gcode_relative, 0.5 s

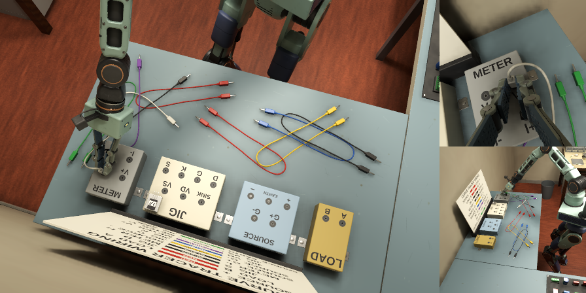R 725 -44 879, 63 11 -77, 18 -98 1, 13. Base. Camera 729 342 1772, -23 -18 -95, -58 81 -1

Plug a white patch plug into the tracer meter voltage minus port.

G91 G1 X-16.3 Y-2.6 Z17.1 A0.0 B0.3 C0.0 S25.9
